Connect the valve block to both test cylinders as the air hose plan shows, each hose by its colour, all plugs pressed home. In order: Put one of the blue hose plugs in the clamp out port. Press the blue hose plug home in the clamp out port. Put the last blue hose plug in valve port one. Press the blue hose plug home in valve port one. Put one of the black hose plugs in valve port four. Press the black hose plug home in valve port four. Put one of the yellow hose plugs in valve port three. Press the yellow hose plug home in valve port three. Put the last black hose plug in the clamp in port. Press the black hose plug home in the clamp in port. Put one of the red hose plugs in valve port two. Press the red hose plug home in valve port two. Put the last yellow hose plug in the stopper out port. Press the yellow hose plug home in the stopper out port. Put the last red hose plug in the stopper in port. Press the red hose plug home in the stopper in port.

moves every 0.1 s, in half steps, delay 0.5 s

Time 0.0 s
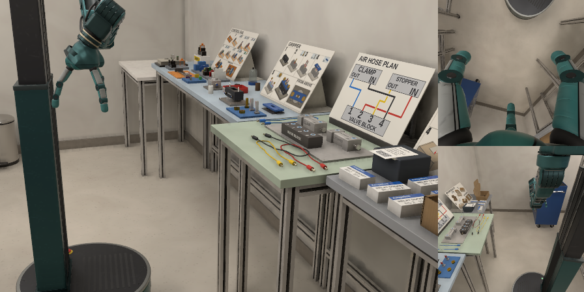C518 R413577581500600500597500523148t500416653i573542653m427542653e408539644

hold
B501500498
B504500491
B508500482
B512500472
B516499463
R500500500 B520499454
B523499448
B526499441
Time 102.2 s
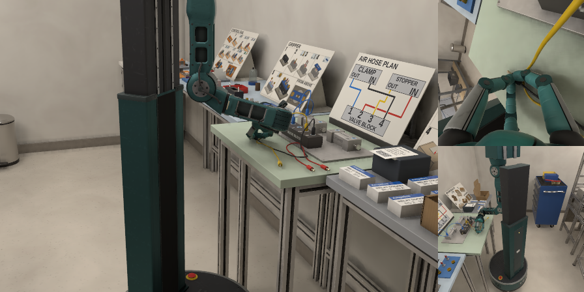C518 R535627678480569569520572434000t500500650i511506651m490506652e489575630

R500490500t500516489i477487484m525486482
R500486500t500517488i476486482m525485481
R500476500i475486482m526485480
R501466498t500518487i474485481m527484479
R517448484496500500500t500519487i474485480m528484478
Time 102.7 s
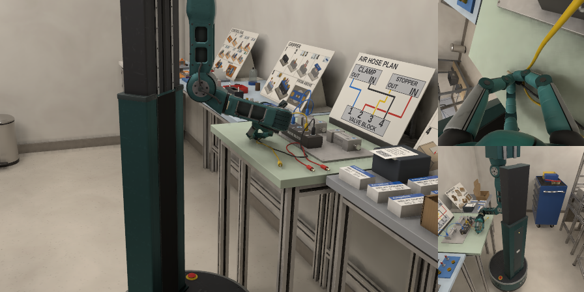C518 R535627678480569569520572434000t500500650i511506651m490506652e489575630

R532432470489500495500t500519486i473484479m529483477
R549424474477500488500t500519486i472484478m530483476
R558426486464498483500t500520485i471483477m530482475
R569426498457496474500t500521484i470483476m531482474
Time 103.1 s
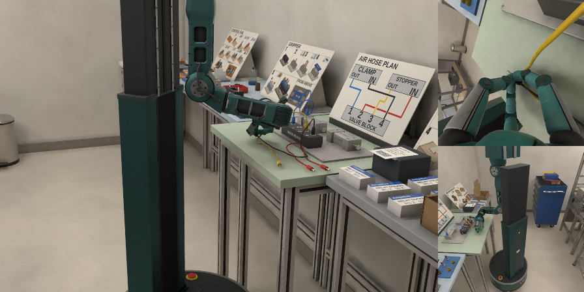C518 R535623678480569569520572434000t500501650i511506651m490506652e488575630

R579430506459494468500i470482475m532482473
R588436514461494464500t500522483i469482474m533481472
R594442522464498464500t500522482i468482472m533481470
R598454531465500465500t500523482m534480470
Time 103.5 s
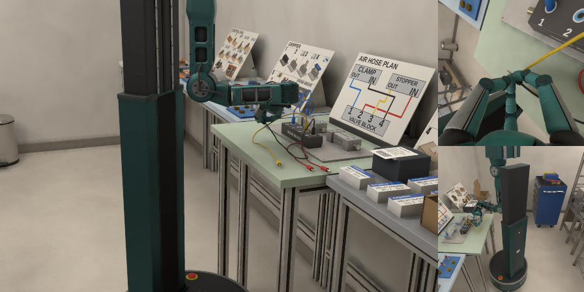C518 R543609673484578560524562425001t500501650i511506651m490506652e490575630

R601470538466500468500t500523481i467481470m535480468
R602488541464494471500t500524481i466480469m535480467
R603502542462486474500t500524480i465480468m536479466
R598510543459480480500
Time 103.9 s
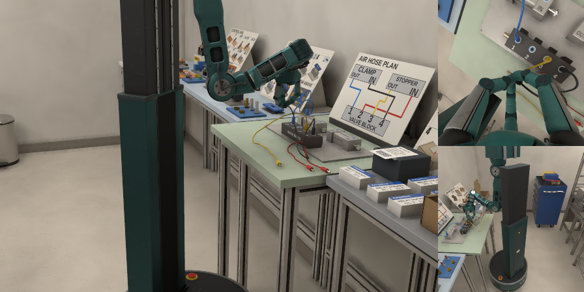C518 R561596673503594533537530412001t500502650i511506651m490506652e504575631

R586516543454480484500
R557534549450482486500
R528552554449486488500
R506542536466490491500
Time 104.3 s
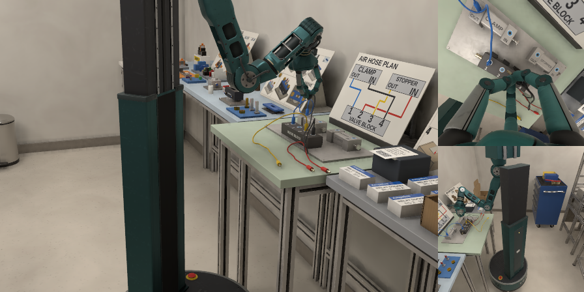C518 R585591682526596505544493411001t500503649i510506651m490506652e526568643

hold
hold
hold
R499502497
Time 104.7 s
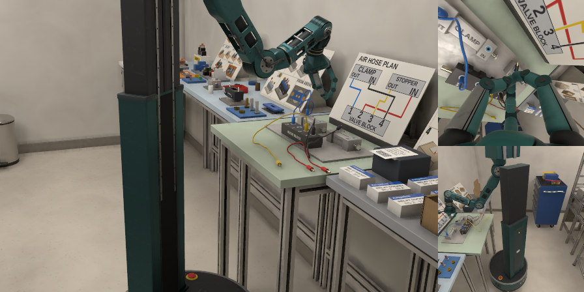C518 R599597691536590476552459425000t500503649i509505650m491505651e535559658

hold
R499500502
R503496490510506503500t500517486i471483476m530483474
R509492473523516512500t500499497i487492491m514492490
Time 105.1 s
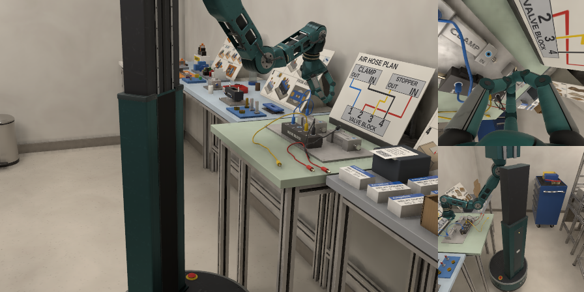C518 R599599693539588471553453429000t500503649i509505650m491505651e534559660

R516494454541528520500t500482503i504502501m496502500
R520496444555536524500t500479504i508505502m492505502
R521502447564540525500t500481504m492505502
R520508456566544522500
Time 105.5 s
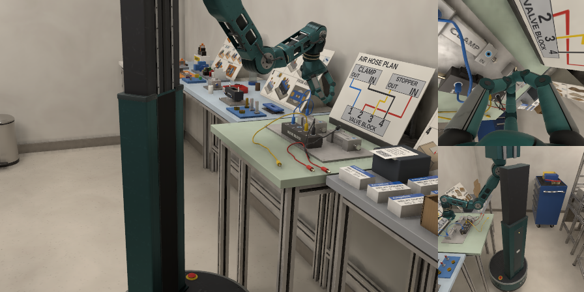C518 R599599693538588472553454429000t500503649i509505650m491505651e534559660

R520518463564546518500
R522526467563548515500
R519536465563550512500
R512546461563550512500
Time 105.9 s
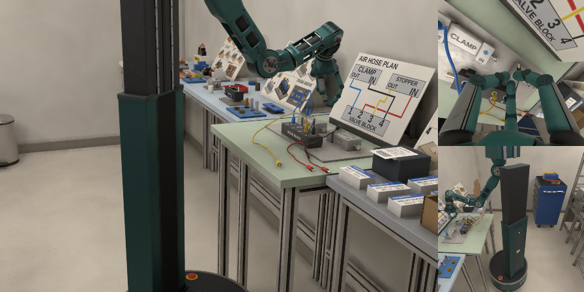C518 R602598683519598501536494407017t500483652i515509652m485509652e538561646

R503544464556544508500
R498532476546536505500
R497520489535526500500
R498510496524516498500
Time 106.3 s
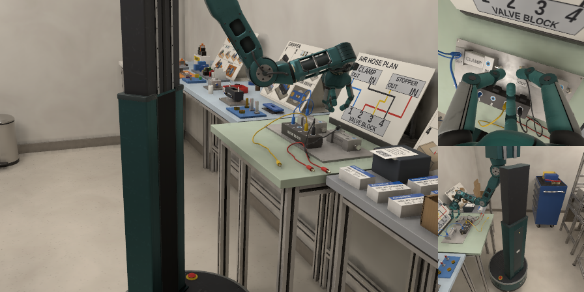C518 R606603677514590541501541409024t500479652i517510652m483510653e533565633

R500504500513508498500
hold
hold
hold
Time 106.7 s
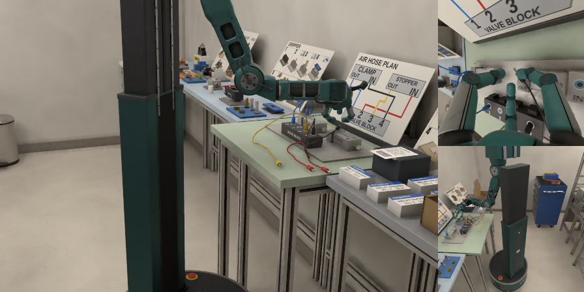C518 R607610672523574563477567429024t500479652i517510652m482510653e525569628

R497510501
R496522502500502500500
R498526503
R499522502
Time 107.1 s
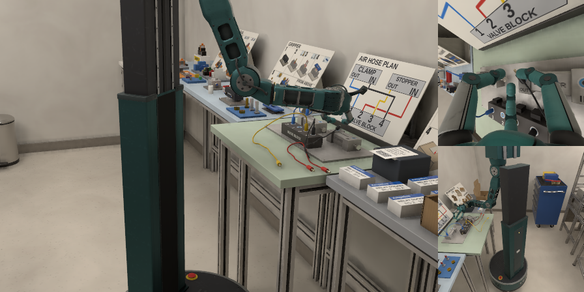C518 R607610672528568568474573437024t500479652i517510652m482510653e522570627

R501514498
R501508498
R500504500
hold
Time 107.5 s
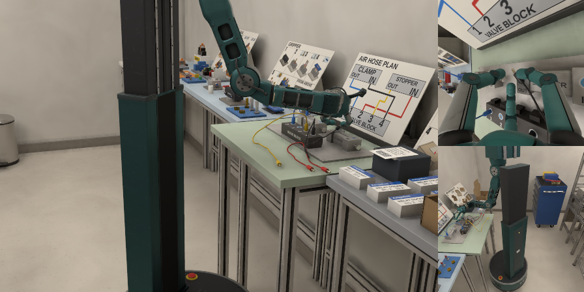C518 R607613672528568567474573437024t500479652i517510652m482510653e522570627

hold
hold
Rt500504500i496498500m505497500
hold
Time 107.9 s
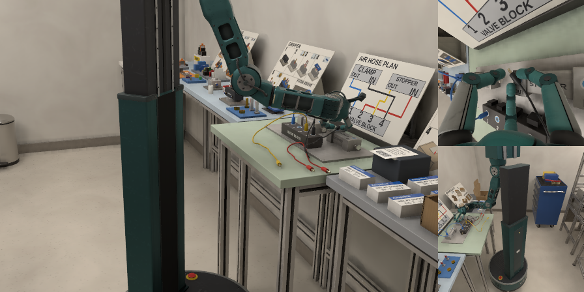C518 R607616672528568567474573437024t500479652i517510652m482510653e523570627

Rt500504500i496498500
Rt500504500i496497500m505497499
Rt500504500i496498500m505497500
Rt500504500i496497500m505497500
Rt500504500i500500499m500500499
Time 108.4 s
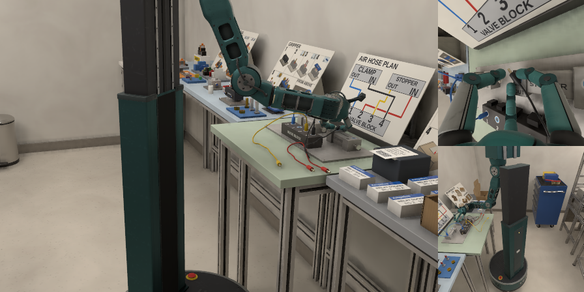C518 R607616672528568567474573437020t500481652i516509652m484509653e523570627

Rt500504500i500500499m499500499
Rt500504500
Rt500504501
Rt500504500
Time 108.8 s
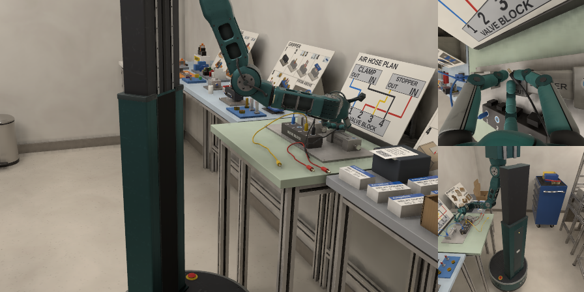C518 R607616672528568567474573437010t500487652i512507653m489506654e523570627

Rt500500499i498499499m502499499
Rt500507495i489493494m512493493
Rt500517488i476486483m525486482
Rt500526481i466480470m534480469
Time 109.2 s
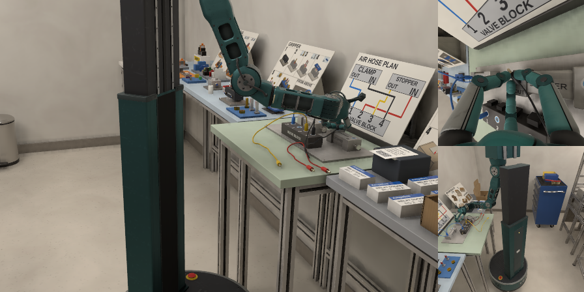C518 R607616672528568567474573437009t500491652i513507653m488507653e523570627

Rt500524481i464479466m536479466
Rt500520484
hold
hold
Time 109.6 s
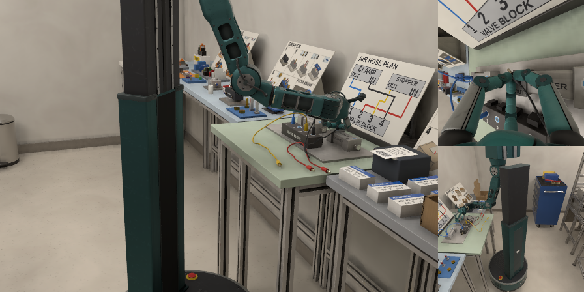C518 R607616672528568567474573437003t500495650i511506652m490506652e523570627

hold
R500502500
hold
hold
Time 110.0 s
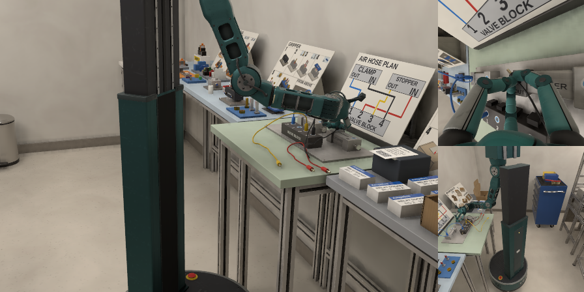C518 R607616672528568567474573437002t500504645i511506651m490506651e523570627

hold
R500500500
hold
R500498500
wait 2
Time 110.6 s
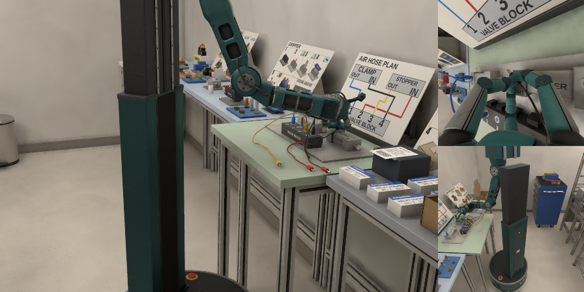C518 R607616672528568567474573437002t500504645i511506651m490506651e523570627

hold
R500492500
R500484500
R500474500
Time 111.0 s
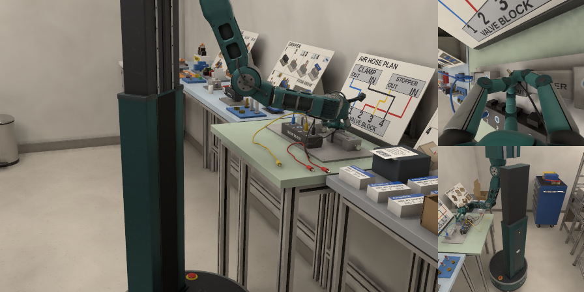C518 R607616672528568567474573437002t500504645i511506651m490506651e523570627

R501466503497498501500
R500464512491494504500
R498468522482488506500
R497476531470480510500
R497484536461474514500
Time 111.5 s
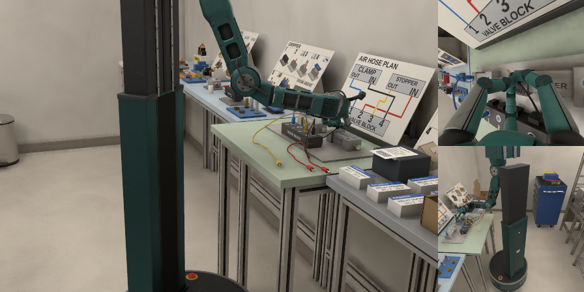C518 R607614672528568567474573437002t500504645i511506651m490506651e522570628

R500488535456472511500
R501492533454472510500
R496494533455470508500
R494496534456468504500
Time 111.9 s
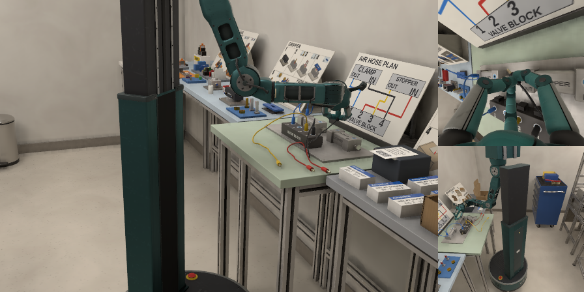C518 R606607675522575562476566429002t500504645i511506651m490506651e525569629

R491496534458466500500t500516487
R490496536459464498500
R488498535460464497500
R486498534459464494500
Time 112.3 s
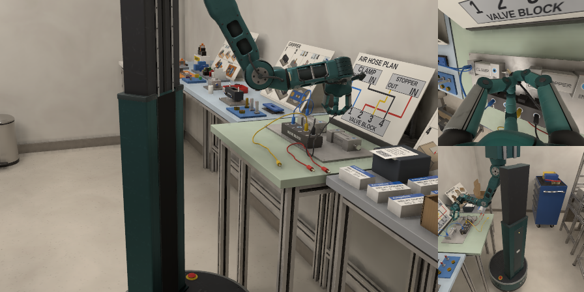C518 R606606682505593538488538408002t500504645i511506651m490506652e537563637

R483500532461462491500
R481502531462462489500
R480504530464462485500
R481504528465462484500
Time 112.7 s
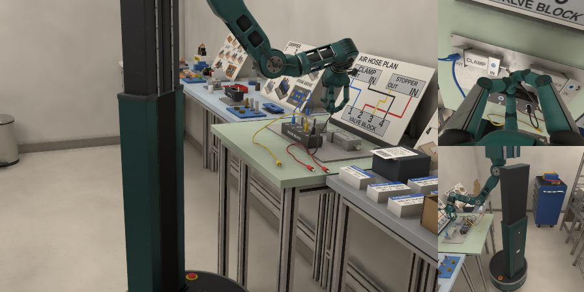C518 R604605687500599512509512401002t500504645i511506651m490506652e543558645

R480506525466462482500
R478510524467462478500
R478514521468464476500
R479516520469466474500
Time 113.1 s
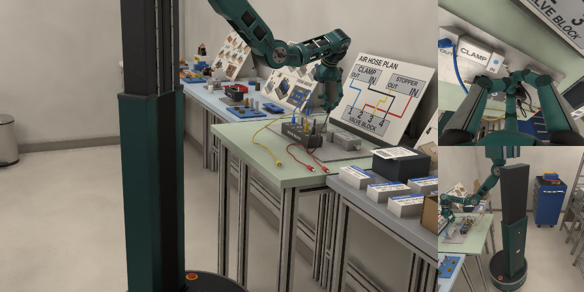C518 R600606694508598480538479410002t500504645i511506651m490506652e544552659

R482518515473474474500
R487520511479480478500
R491518506484488483500
R495516504491494488500
